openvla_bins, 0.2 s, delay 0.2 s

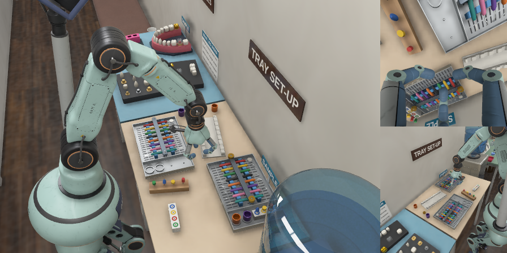R 32 98 1453, 7 69 72, 67 -57 48, 38, tips 0 -27 133, 23 14 133, -23 13 132. Base. Camera 1168, -2 -74 -67

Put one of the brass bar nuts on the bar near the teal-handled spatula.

154 148 108 127 112 114 68 128 128 128 128 128 128 128 128 128 128 128 128
